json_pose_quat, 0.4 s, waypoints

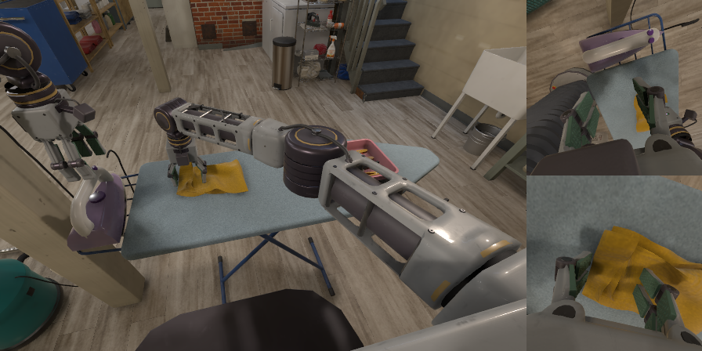R 679 109 902, -1 5 -100, 0 -100 -5, 79. L 561 288 1109, 1 0 -100, 100 -1 1, 70. Camera 107 -14 1446, 69 -16 -71, -22 -98 0
{"right": {"position": [0.679, 0.109, 0.902], "rotation": [0.023, -1.000, 0.002, 0.005], "gripper": 0.079}, "left": {"position": [0.561, 0.288, 1.109], "rotation": [0.004, 0.710, 0.704, 0.004], "gripper": 0.070}}

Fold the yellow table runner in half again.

{"right": {"position": [0.678, 0.101, 0.910], "rotation": [0.024, -1.000, 0.006, 0.003], "gripper": 0.051}, "left": {"position": [0.561, 0.287, 1.109], "rotation": [0.001, 0.709, 0.705, 0.002]}}
